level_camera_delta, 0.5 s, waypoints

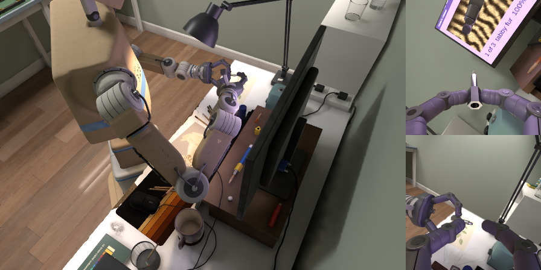R 93 709 819, 19 25 95, 95 -27 -12, 22, tips 0 -19 146, 0 19 147. L 92 779 907, 86 -26 -43, -6 79 -61, 12, tips 0 16 130, 0 -13 131. Base. Camera 1020, -2 79 61, 100 3 0

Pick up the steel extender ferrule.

R429560472494496526501t500500500i500500500 L450523457492556478488t500494497i500511494 B500500500
